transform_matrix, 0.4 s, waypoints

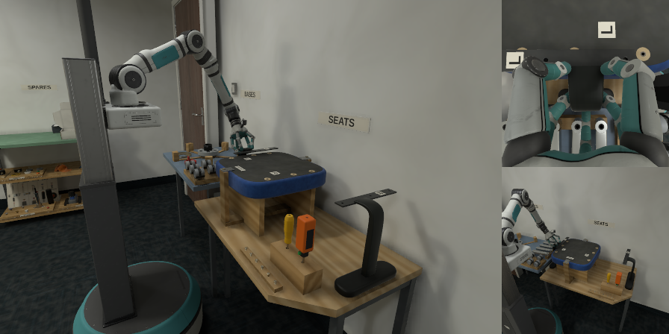R 593 -4 260, 0 -62 -79, -59 64 -50, 69, tips 0 -48 146, 46 -13 146, 13 19 147, -32 46 146, -19 -5 146. Base. Camera -36 -1276 608, 44 85 -30, 89 -46 1
matrix: -0.808 -0.589 -0.002 0.593 -0.462 0.637 -0.617 -0.004 0.365 -0.498 -0.787 0.260; gripper: 0.069; thumb: 0.000 -0.048 0.146; index: 0.046 -0.013 0.146; middle: 0.013 0.019 0.147; ring: -0.032 0.046 0.146; little: -0.019 -0.005 0.146
base: 0.000 0.000 0.000

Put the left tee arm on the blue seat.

matrix: -0.809 -0.587 0.000 0.573 -0.466 0.642 -0.608 -0.011 0.358 -0.492 -0.794 0.259; gripper: 0.054; thumb: 0.000 -0.045 0.145; index: 0.038 -0.011 0.145; middle: 0.009 0.012 0.143; ring: -0.026 0.038 0.145; little: -0.010 -0.003 0.142
